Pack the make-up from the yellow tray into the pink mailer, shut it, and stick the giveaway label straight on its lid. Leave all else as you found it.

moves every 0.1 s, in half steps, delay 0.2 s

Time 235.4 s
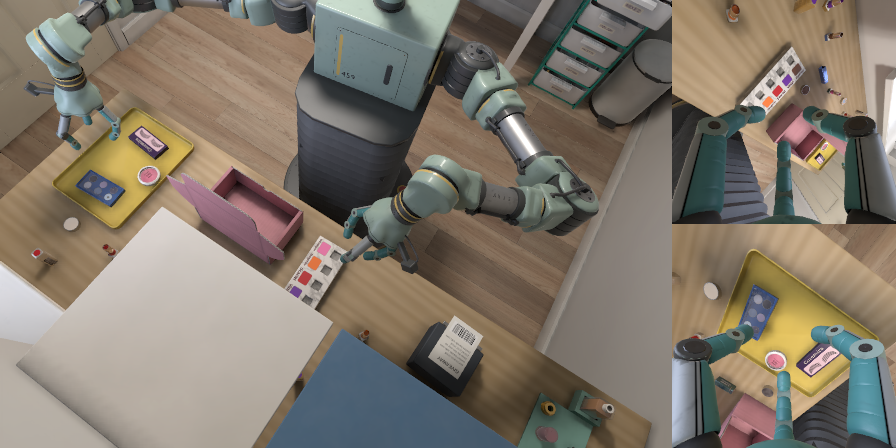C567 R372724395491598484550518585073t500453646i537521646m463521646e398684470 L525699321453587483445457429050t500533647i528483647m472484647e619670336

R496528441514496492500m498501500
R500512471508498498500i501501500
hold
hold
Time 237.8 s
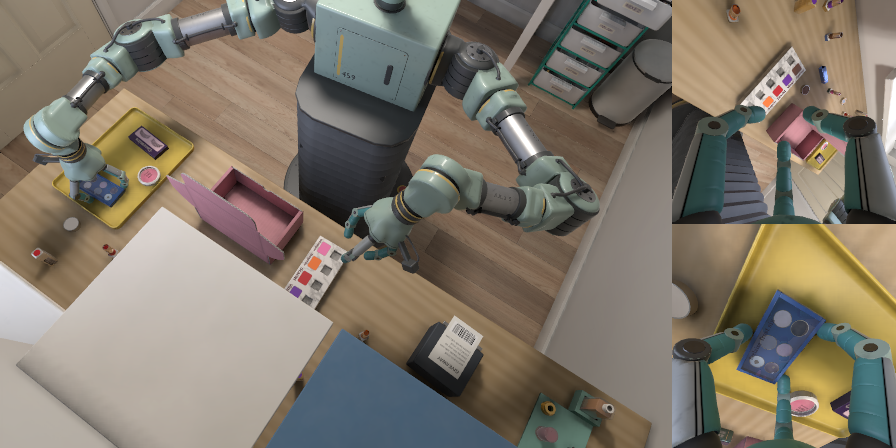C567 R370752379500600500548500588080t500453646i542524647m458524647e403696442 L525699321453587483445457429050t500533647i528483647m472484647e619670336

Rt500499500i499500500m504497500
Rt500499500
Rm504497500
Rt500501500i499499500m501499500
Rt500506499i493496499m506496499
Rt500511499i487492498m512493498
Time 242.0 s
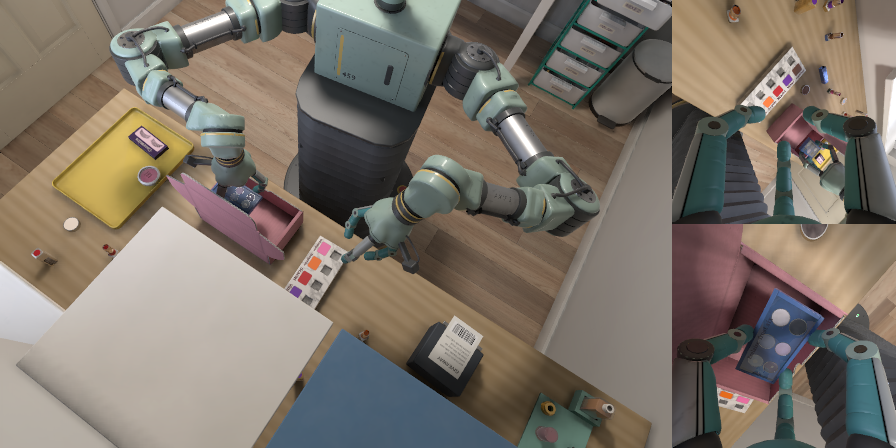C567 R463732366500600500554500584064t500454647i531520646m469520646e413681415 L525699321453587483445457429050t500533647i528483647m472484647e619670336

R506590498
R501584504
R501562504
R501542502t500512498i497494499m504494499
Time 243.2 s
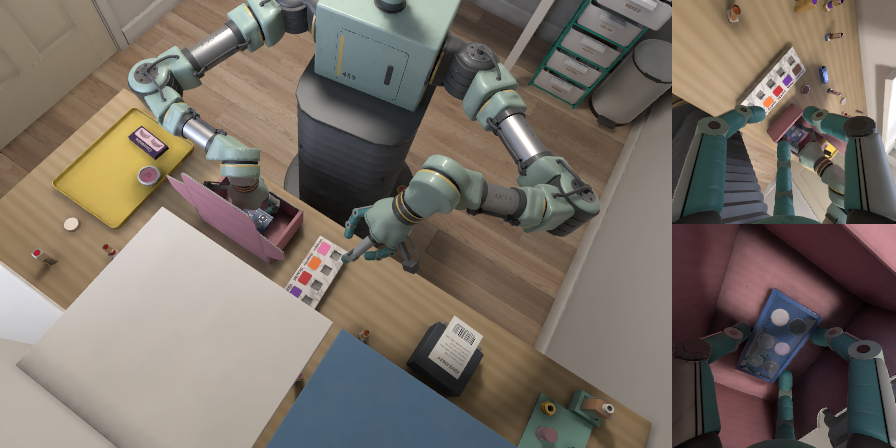C567 R466752364500600500554500584076t500448647i536523646m464523646e416696413 L525699321453587483445457429050t500533647i528483647m472484647e619670336

Rt500503500
Ri501500500
hold
Rm499500501
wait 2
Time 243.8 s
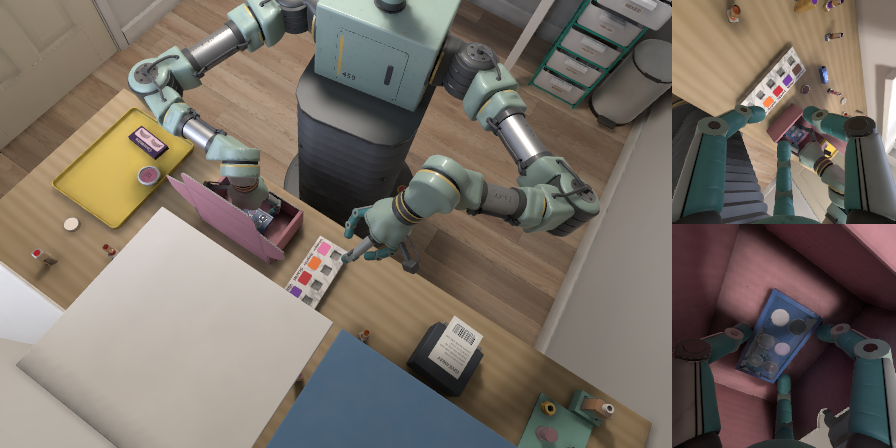C567 R466752364500600500554500584082t500451647i542525646m457524647e416696413 L525699321453587483445457429050t500533647i528483647m472484647e619670336

R501482502
R501464502
R501440502
R501424502
R501412502
R497410503t500501500i499499501m501500500
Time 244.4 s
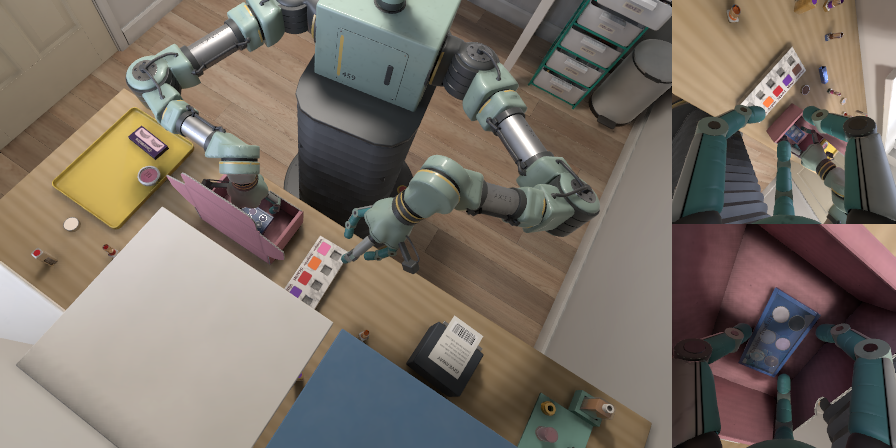C567 R466747364500600500554500584082t500451647i542525646m457524647e415690413 L525699321453587483445457429050t500533647i528483647m472484647e619670336

R482420516t500505499i494496500m506497499
R459438530500502500500t500501500i500499500m501500500
R433456550
R412470564500504500500e448494589
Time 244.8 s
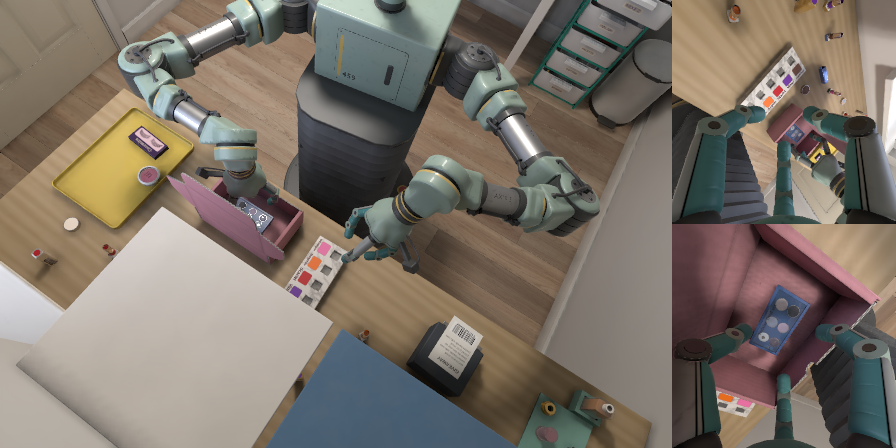C567 R465733365500600500554500584075t500454646i539523646m460523646e413680414 L526699321453587483445457429050t500533647i528483647m472484647e619670336

R400480572500504500500 Le495508497
R392490576
R391496578502504499500
R391496578
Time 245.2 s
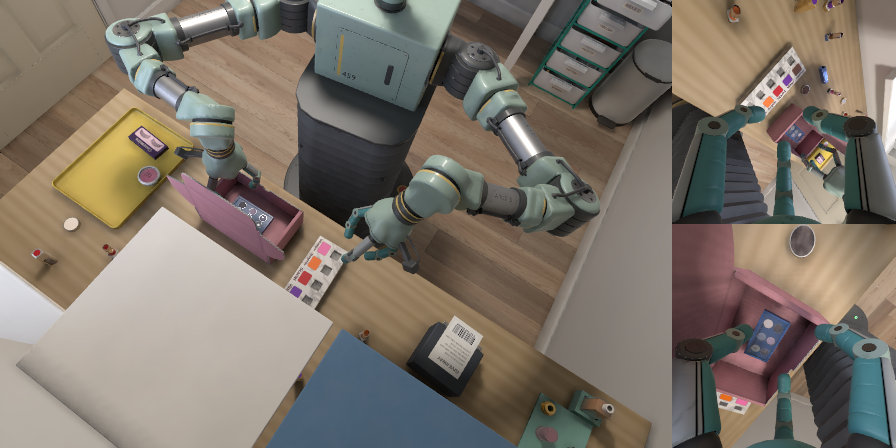C567 R453729373500600499555501583079t500452647i541523646m459524647e407679426 L525699321453587483445457429050t500533647i528483647m472484647e619670336

R391498578501504502500
R393500578501504502500
R393504578501504502500
R392506576500504500500
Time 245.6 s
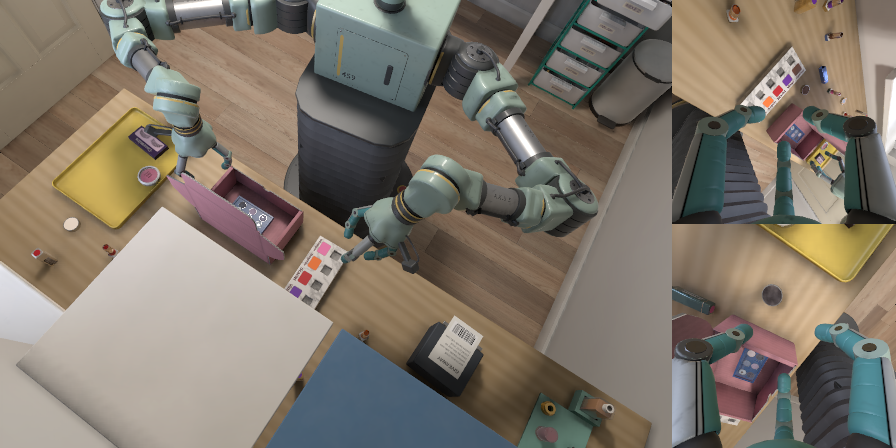C567 R434729386500600500557500582079t500452647i541523646m459524647e400681450 L525699321453587483445457429050t500533647i528483647m472484647e619671336

R391510576500504500500
R391512576500504500500
R391512576501504502500
R394512573501504502500
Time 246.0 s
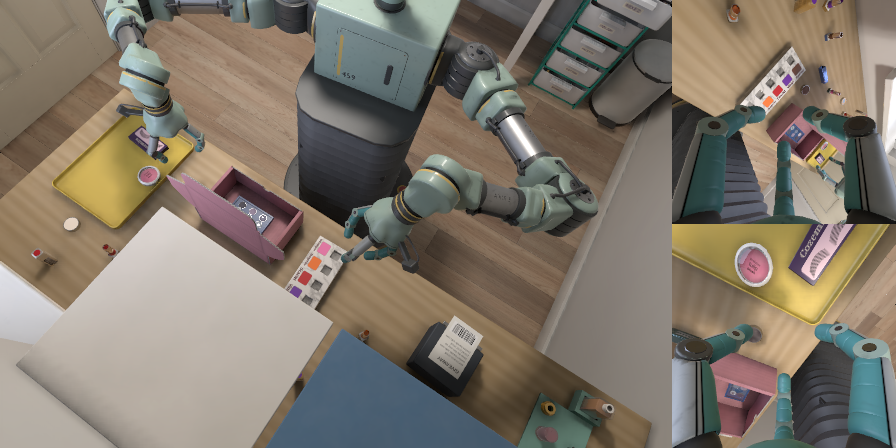C567 R416730399500600500559500581079t500452647i541523646m459524647e398682469 L525699321453587483445457429050t500533647i528483647m472484647e619671336

R404512566501504502500
R418510556
R446506538
hold
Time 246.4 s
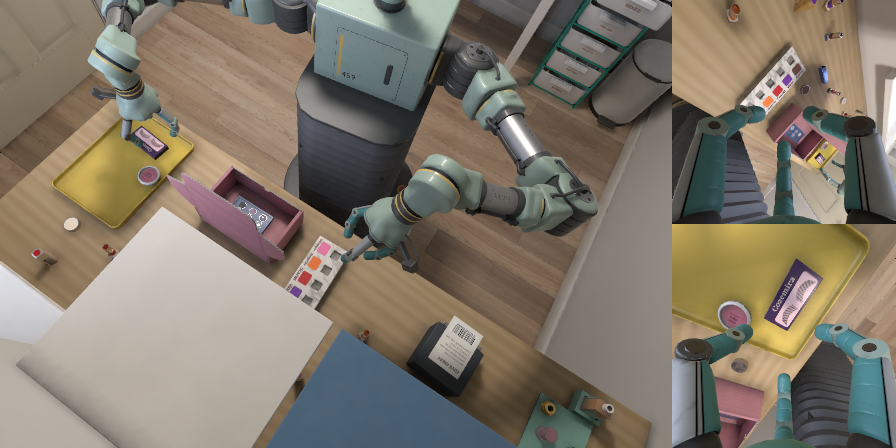C567 R401732409500600500560500580079t500452647i541523646m459524647e399683479 L525699321453587483445457429050t500533647i528483647m472484647e619671336

hold
hold
R502496501
hold
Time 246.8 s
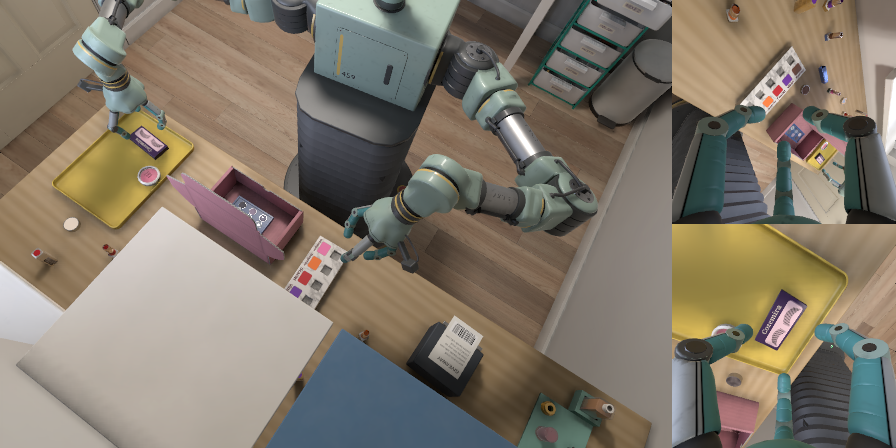C567 R394733414500600500561500579079t500452647i541523646m459524647e400683484 L525699321453587483445457429050t500533647i528483647m472484647e619671336

R502506501
R502526499
R504550499
R502570499
R502576499
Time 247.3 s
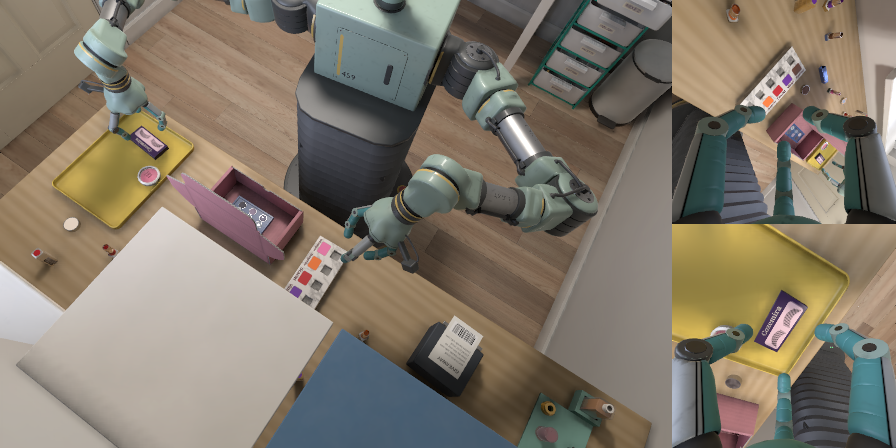C567 R394737414500600500561500579079t500452647i541523646m459524647e400683484 L525699321453587483445457429050t500533647i528483647m472484647e619671336

R502570501
R502556501
R502538501
R502524501
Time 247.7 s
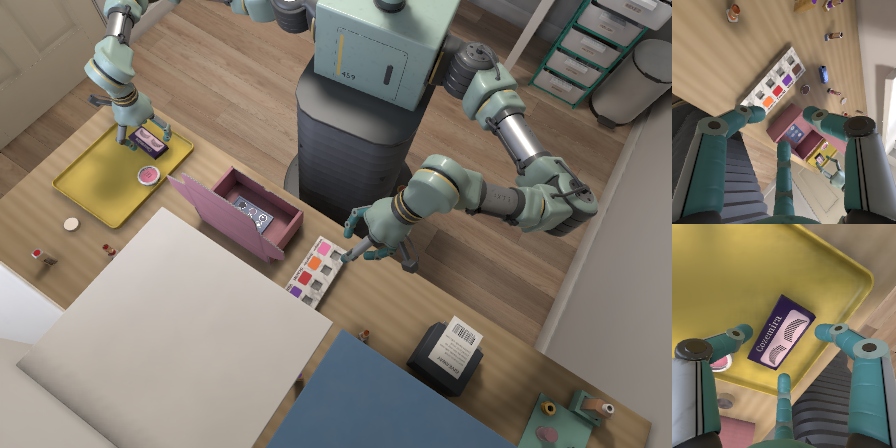C567 R394749413500600500561500579079t500452647i541523646m459524647e400686484 L525699321453587483445457429050t500533647i528483647m472484647e619671336

hold
hold
hold
Rt500505500i496498500m504497500
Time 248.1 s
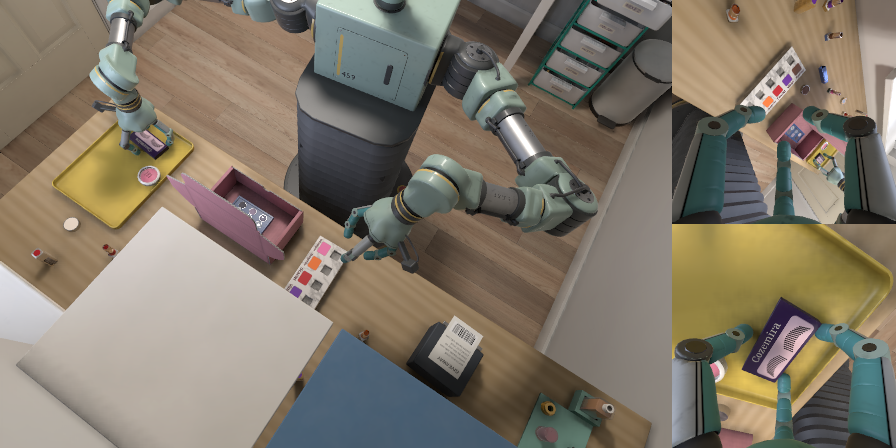C567 R394752413500600500561500579079t500452647i541523646m459524647e400686484 L525699321453587483445457429050t500533647i528483647m472484647e619671336

hold
R502498499t500505500i496498500m504497500
Rt500505500i496498500m504497500
Rt500505500i496498500m504498500
Rt500506500i496498500m504498500
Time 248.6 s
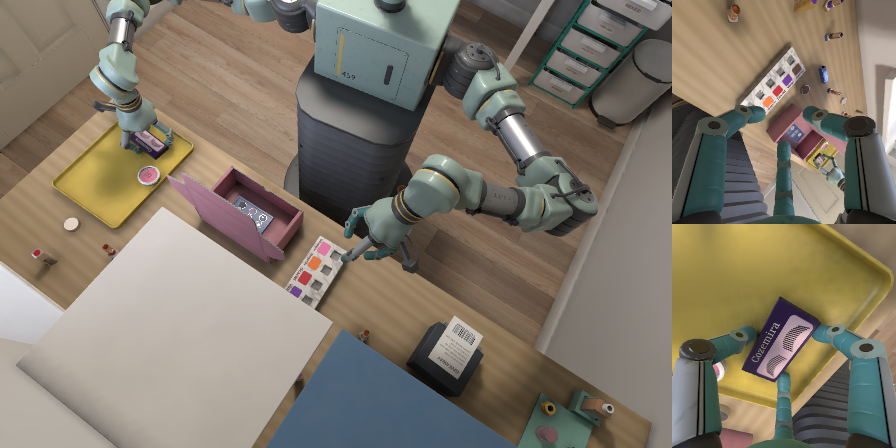C567 R394752413500600500561500579071t500457647i538522646m462522647e400687484 L525699321453587483445457429050t500533647i528483647m472484647e619671336

Rt500500499i501500500m504497500
Ri501500500m504497500
Rm504497500
Rm504497500
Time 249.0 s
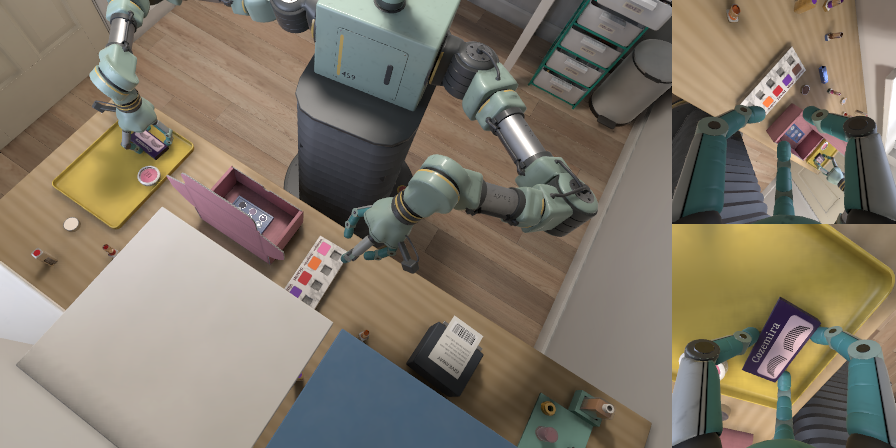C567 R394752413500600500561500579067t500459647i536521647m464521647e400687484 L525699321453587483445457429050t500533647i528483647m472484647e619671336

Rt500500501m504497500
Rt500502500i497498500m503498499
Rt500507499i492495499m507495498
Rt500512498i487492497m512493497
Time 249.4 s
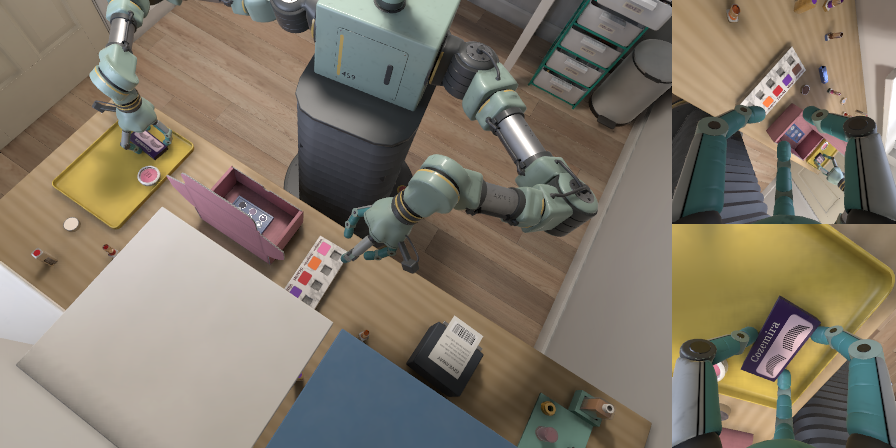C567 R394752413500600500561500579066t500458647i536521646m466520647e400687484 L525699321453587483445457429050t500533647i528483647m472484647e619671336

R502490501t500512497i487492496m512492496
R502476501t500515497i490492497m511491497
R502452501t500516496i495491498m506490498
R502426501t500514497i494492498m507491498
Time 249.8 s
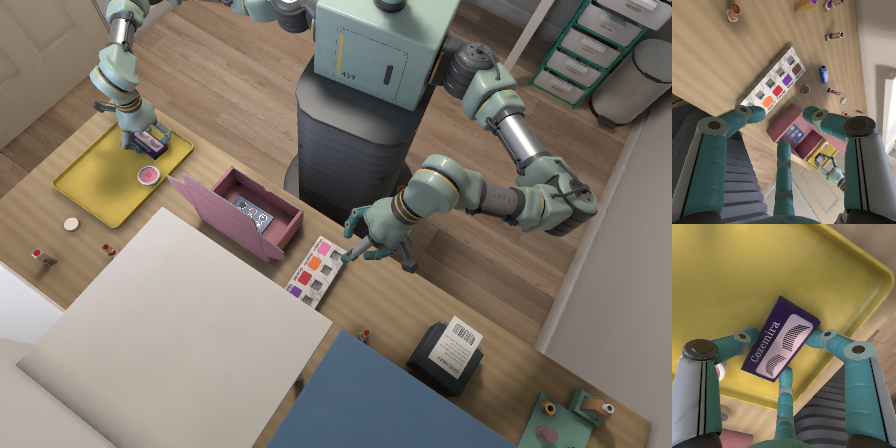C567 R394752413500600500561500579053t500460646i526519645m475519645e400686484 L525699321453587483445457429050t500533647i528483647m472484647e619671336

R502410501
R502406501
R502422501
R502450499i497492499m502491498
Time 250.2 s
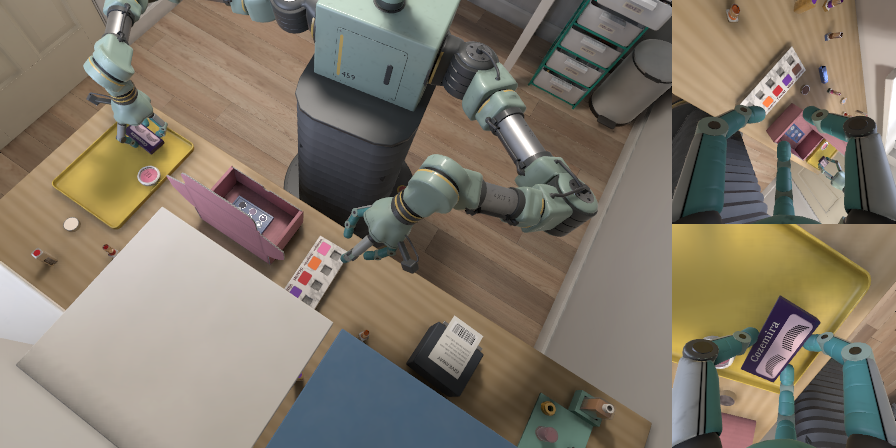C567 R394741413500600500561500579049t500460647i523518644m478518645e400684484 L525699321453587483445457429050t500533647i528483647m472484647e619671336

hold
hold
R502496501i498491498m502490498
hold
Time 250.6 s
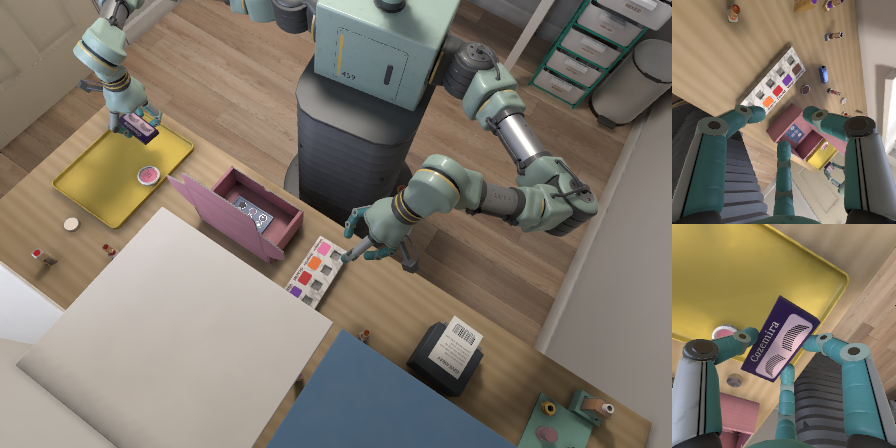C567 R394733413500600500561500579049t500460647i523518645m478518645e400683483 L525699321453587483445457429050t500533647i528483647m472484647e619671336

R508496498
R529492484
R557488465500498500500i499490498m501490498
R588484444
R608482432500496500500e488494414
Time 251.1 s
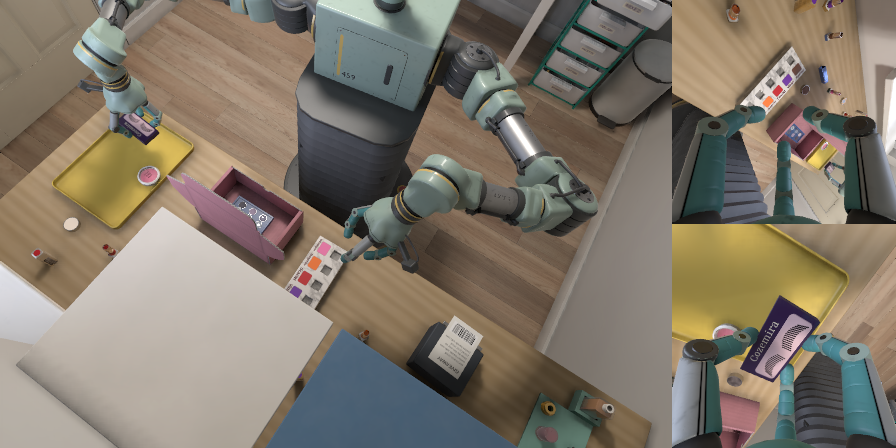C567 R396733412500600500561500579049t500460647i523518645m478517645e400683481 L525699321453587483445457429050t500533647i528483647m472484647e619671336

R620480425500496500500
R624480422500494500500
R624482422
R623484420500496500500i500491498m500490498
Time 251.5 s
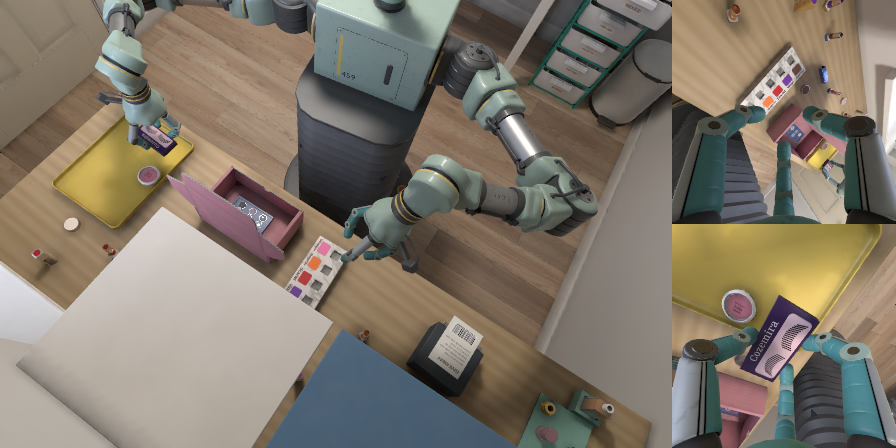C567 R412731401500600500559500580049t500459647i523517645m478517645e398682467 L525699321453587483445457429050t500533647i528483647m472484647e619671336

R623490420500496500500
R622494418500496500500
R622498418499494498500
R622500418i501490499
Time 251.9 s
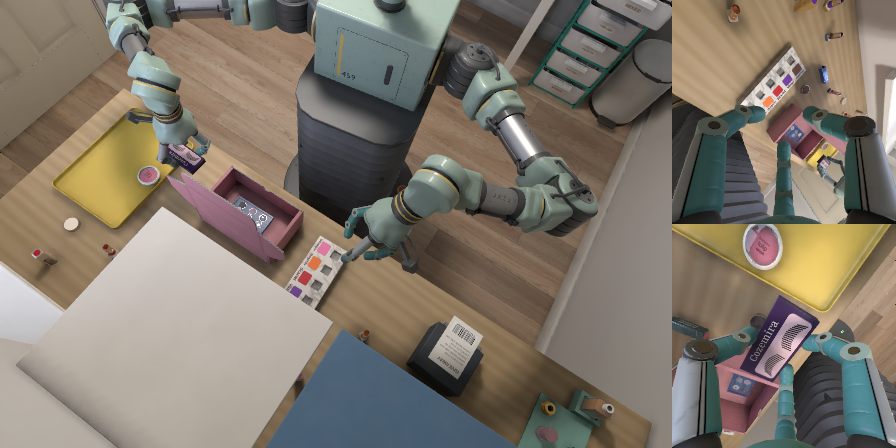C567 R431729388499600500557500582049t500459647i523517644m478517645e400680447 L525699321453587483445457429050t500533647i528483647m472484647e619671336

R622502418499496498500
R620504419
R610512426i495494498m505493498
R594526436
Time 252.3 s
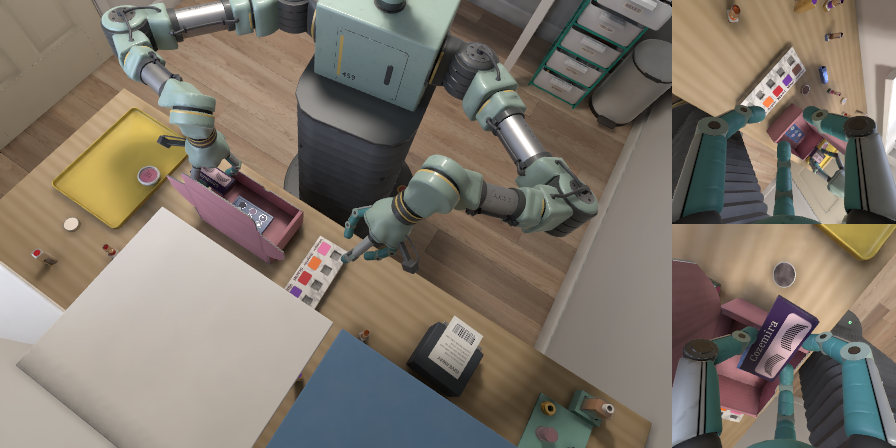C567 R450729374500600500555500583049t500459647i524517645m478517644e407679425 L525699321453587483445457429050t500533647i528483647m472484647e619671336

R565552457
R537574475
R514584492e511576489
R504580499e508576498
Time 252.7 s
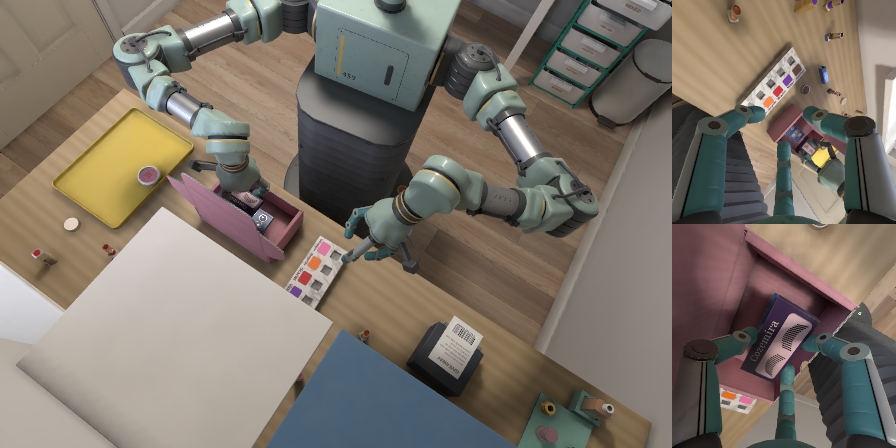C567 R465735364500600501555500584048t500459647i522518644m479518644e415683412 L526699321453587483445457429050t500533647i528483647m472484647e619671336

R501560502
R501540502t500511498i498495499m503494499
R501520504t500504500i499498500m501498500
Rt500499500i501500500m499500500
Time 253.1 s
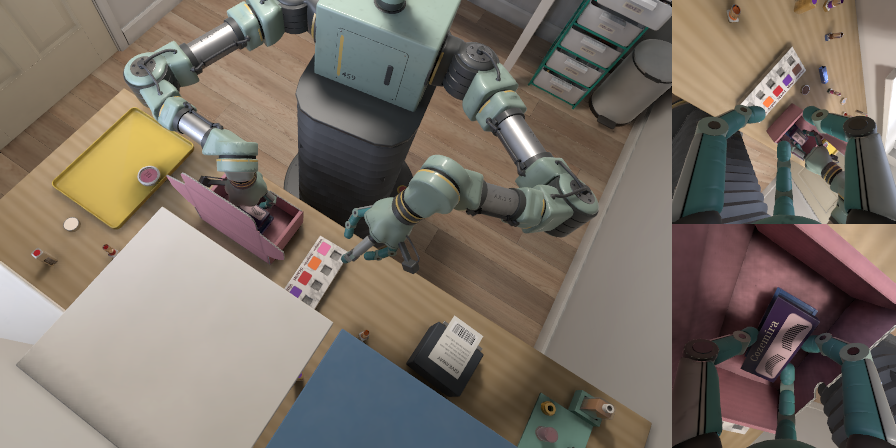C567 R466747363500600500555500583048t500459647i522518644m479518644e416693412 L525699321453587483445457429050t500533647i528483647m472484647e619671336

R501502504t500498500i502501500m498501500
Rt500497500i503501500m497501500
Rt500497500i504502500m496502500
Rt500495499i511504501m488504501
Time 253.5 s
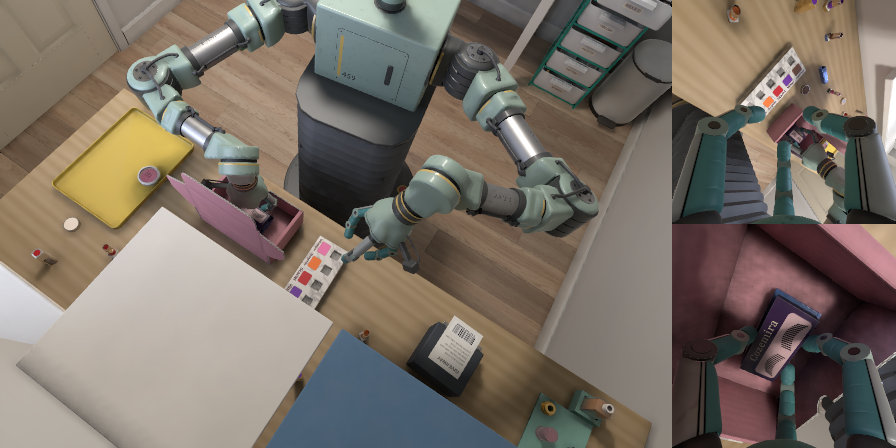C567 R466749363500600500555500583052t500456647i524519645m478519645e416694413 L525699321453587483445457429050t500533647i528483647m472484647e619671336

Rt500498499i511503501m488503501
Rt500502499i509501501m490501501
Rt500504500i505500501
hold
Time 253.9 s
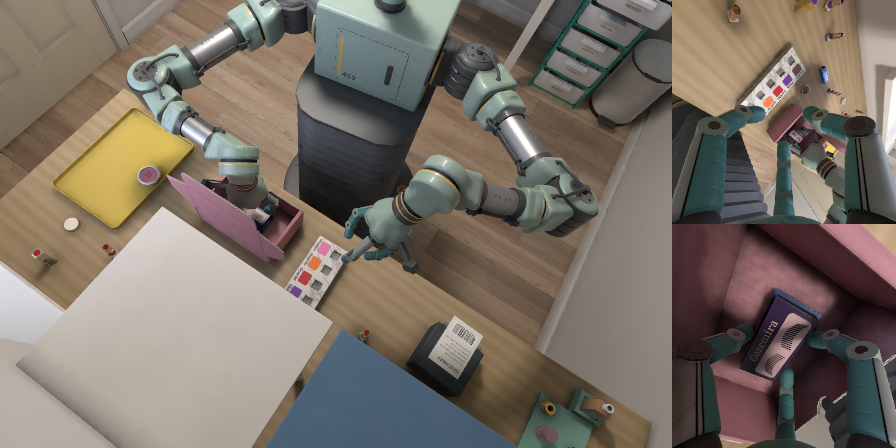C567 R466749363500600500555500583069t500453646i534522646m467522646e416694413 L525699321453587483445457429050t500533647i528483647m472484647e619671336

hold
hold
Rm499500500
hold
hold
R499498502
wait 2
R501472502
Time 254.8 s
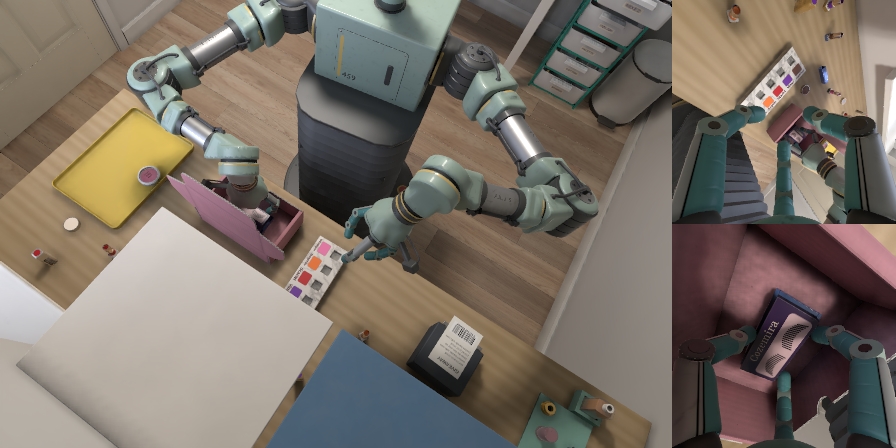C567 R466749363500600500555500583070t500456647i537522646m463521646e416694413 L525699321453587483445457429050t500533647i528483647m472484647e619671336

R501444502
R501412502
R497402505500498500500
R480412516500494500500t500504500i495497500m505497500
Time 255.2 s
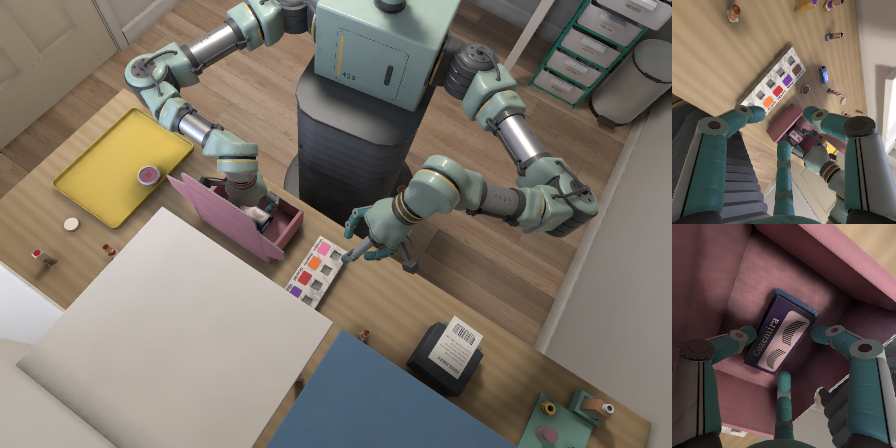C567 R466743363500600500555500583070t500456647i537522646m463521646e415689412 L525699321453587483445457429050t500533647i528483647m472484647e619671336

R459430530500488500500t500502500i499499500m501499500
R431454550500482500500t500504499i495497499m505497499
R412468564500478500500t500499500i501501500m499501500
R399482576500476500500t500499500
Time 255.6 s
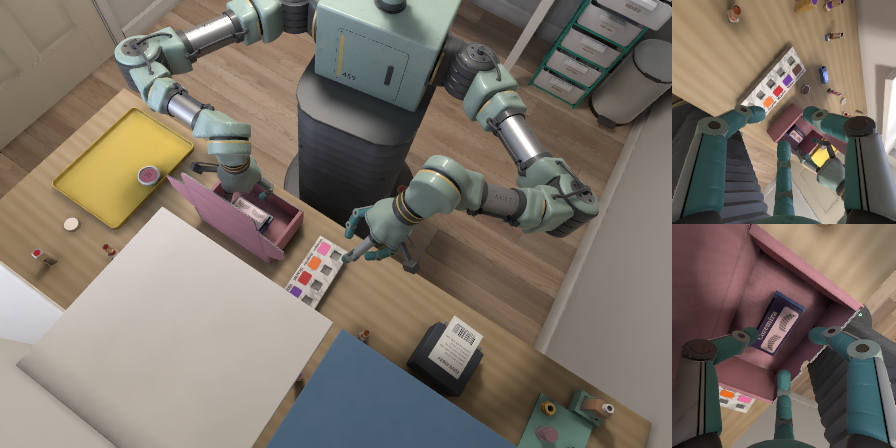C567 R461731367500600500551500586064t500459646i534520646m465520646e412680417 L526699321453587483445457429050t500533647i528483647m472484647e619671336

R394488580500476500500
R390494581501474502500
R389496579501474502500i501500500
R389500572501474502500
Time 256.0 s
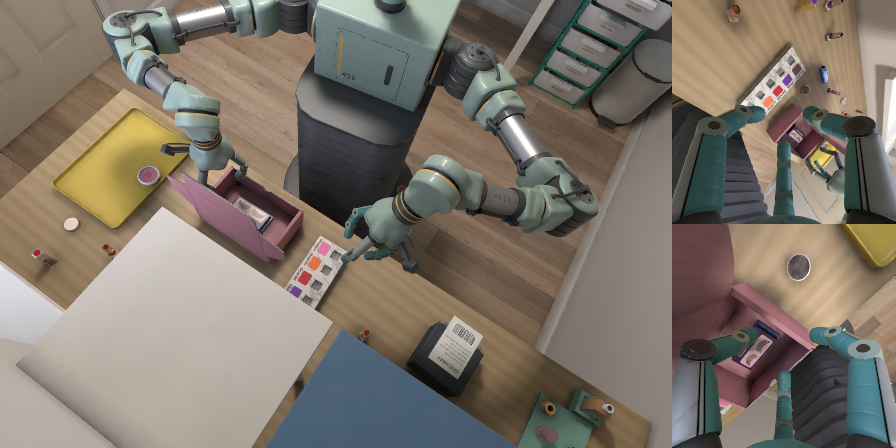C567 R444728379500600499539500592066t500458646i535521646m464521646e403681435 L525699321453587483445457429050t500533647i528483647m472484647e619671336

R386502561500474500500
R382508539500474500500
R376510516500474500500
R372514496501474502500
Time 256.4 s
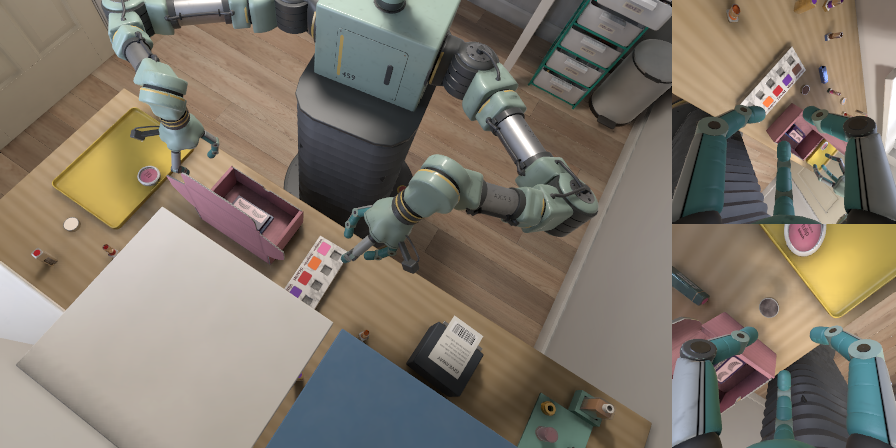C567 R428729388500600499527501596067t500458646i536521646m464521646e400683450 L525699321453587483445457429050t500533647i528483647m472484647e619671336

R373516486501476502500
R385516482501478502500e503530489
R402514484501480502500
R437508491
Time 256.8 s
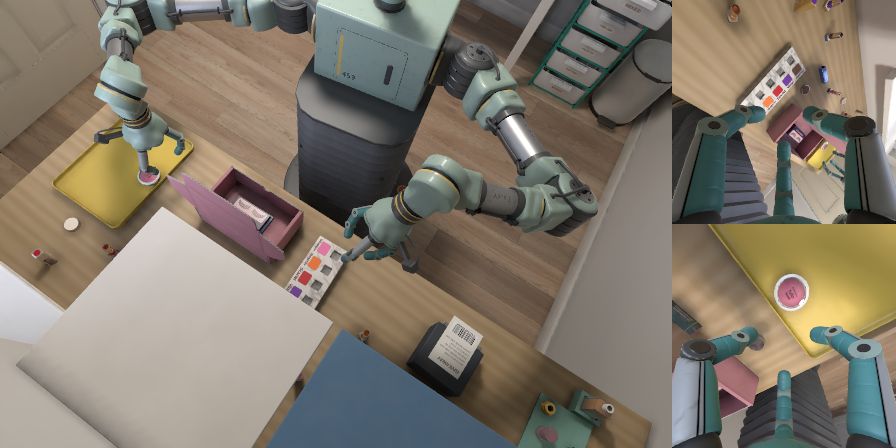C567 R405732388500600500512500599067t500458646i536521646m464521646e399687457 L525699321453587483445457429050t500533647i528483647m472484647e619671336

R468504497
hold
hold
hold
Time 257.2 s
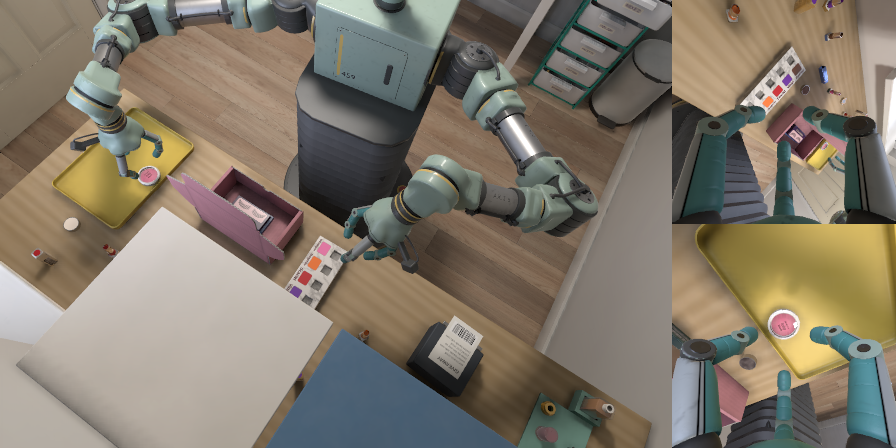C567 R397733387500600500506500600067t500458646i536521646m464521646e399689456 L525699321453587483445457429050t500533647i528483647m472484647e619671336

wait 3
R504496499
hold
hold
R502496501
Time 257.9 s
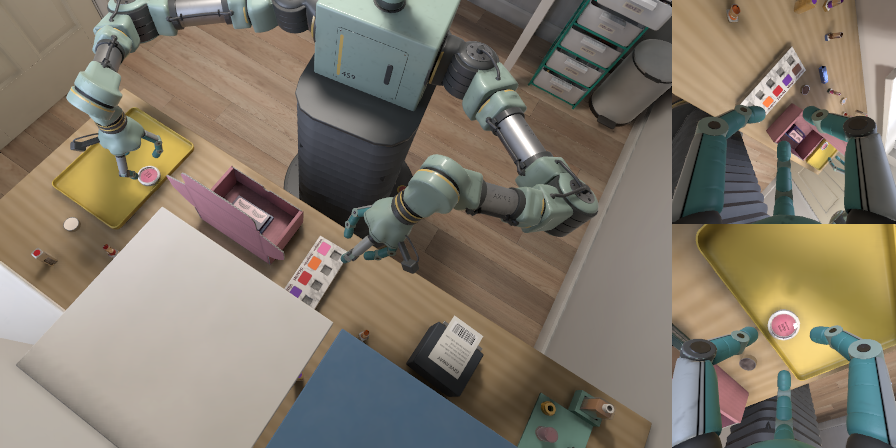C567 R397733387500600500506500600067t500458646i536521646m464521646e399689456 L525699321453587483445457429050t500533647i528483647m472484647e619671336

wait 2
R502516501
R502538499
R502564499
R501576498
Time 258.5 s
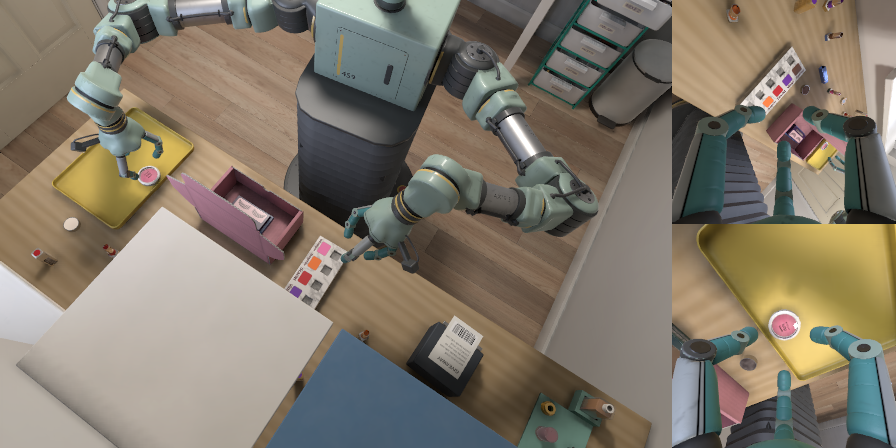C567 R397735386500600500506500600067t500458646i536521646m464521646e399691456 L525699321453587483445457429050t500533647i528483647m472484647e619671336

R502574499
R502564499
R502546501
R502532501
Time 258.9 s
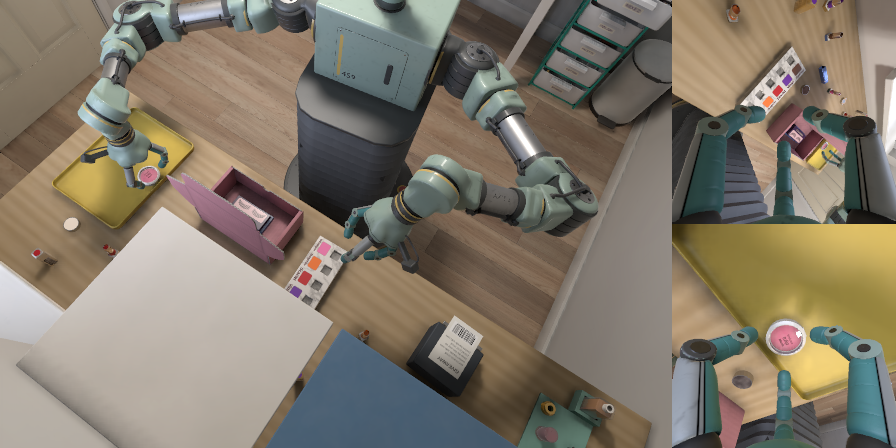C567 R397748386500600500506500600067t500458646i536521646m464521646e400697456 L525699321453587483445457429050t500533647i528483647m472484647e619671336

hold
hold
hold
Rt500504500i497498500m503498500
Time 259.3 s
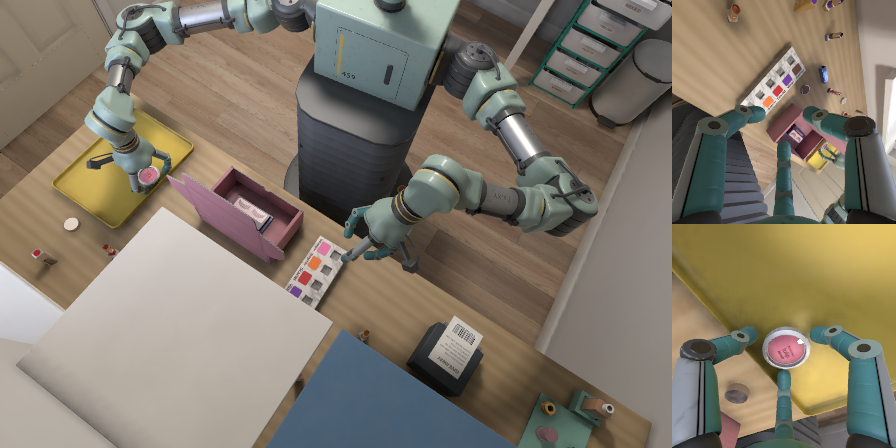C567 R397752386500600500506500600067t500458646i536521646m464521646e400699456 L525699321453587483445457429050t500533647i528483647m472484647e619671336

Ri496498500
Rt500505500i496498500m504498500
Rt500504500i496498500m504498500
Rt500505500i496498500m504498500
Rt500504500i496498500m503498500
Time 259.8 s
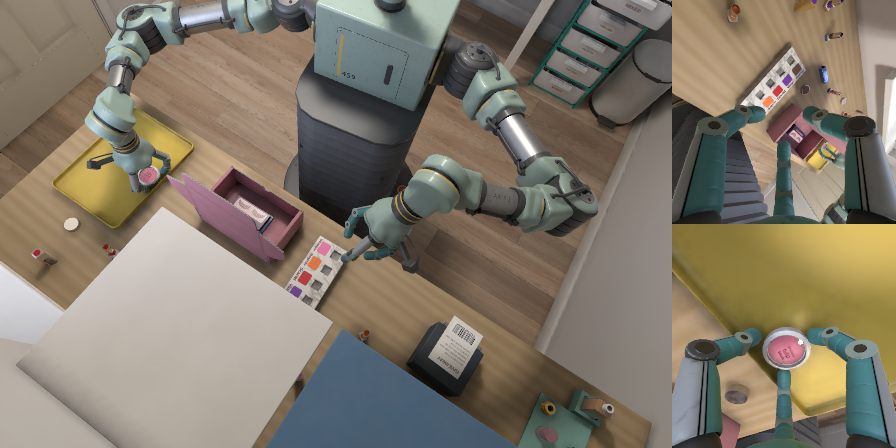C567 R397752386500600500506500600057t500464646i532519646m468519646e400699456 L525699321453587483445457429050t500533647i528483647m472484647e619671336

Rt500504500i501500500m499500500
Rt500501500i499499500m501500500
Rt500504499i493496498m507496498
Rt500508497i487493496m513493496
Rt500510497i485491495m515491495
R502484501t500510497m514492496
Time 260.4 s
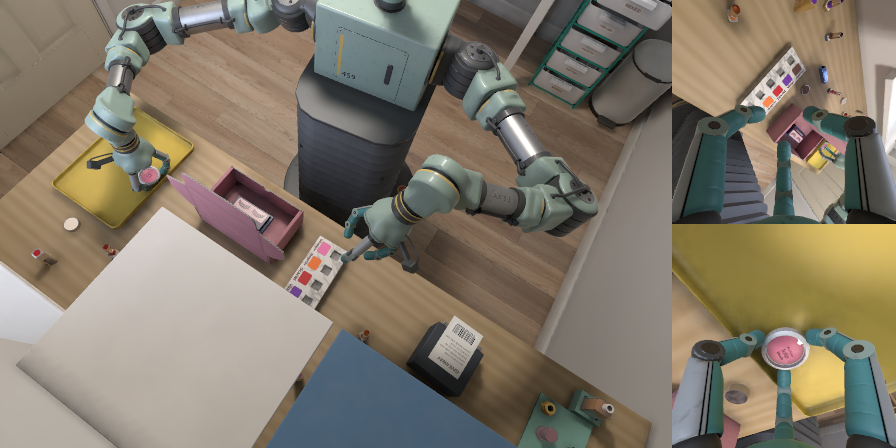C567 R397752386500600500506500600051t500468646i530517646m470517646e400699456 L525699321453587483445457429050t500533647i528483647m472484647e619671336

R502468501i486492496
R501438502
R501416502i486493496
R501404502
R502410501
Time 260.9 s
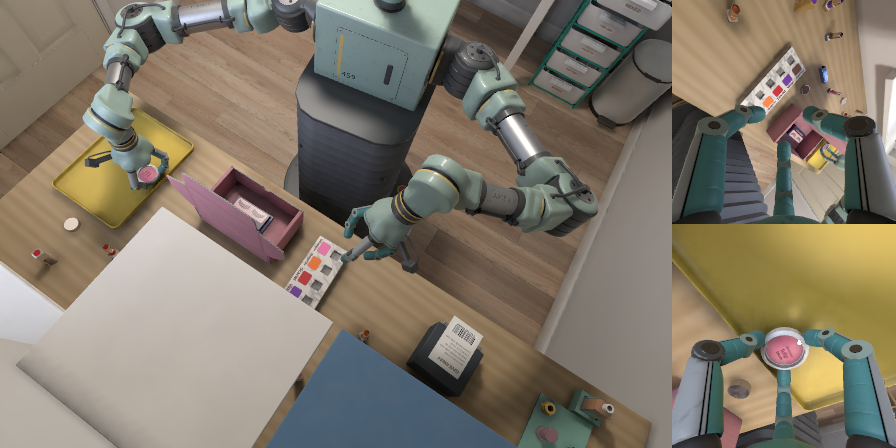C567 R397747386500600500506500600050t500468646i529517646m471517646e400695456 L525699321453587483445457429050t500533647i528483647m472484647e619671336

R502436501
hold
R502486501
hold
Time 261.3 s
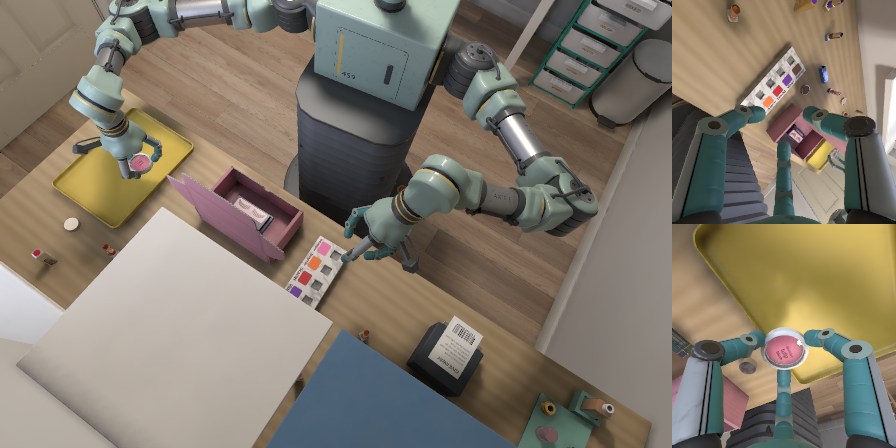C567 R397735386500600500506500600050t500468646i529517646m471517646e399690455 L525699321453587483445457429050t500533647i528483647m472484647e619671336

hold
R531492508500506500500
R564486513500514500500
R602480521500524500500
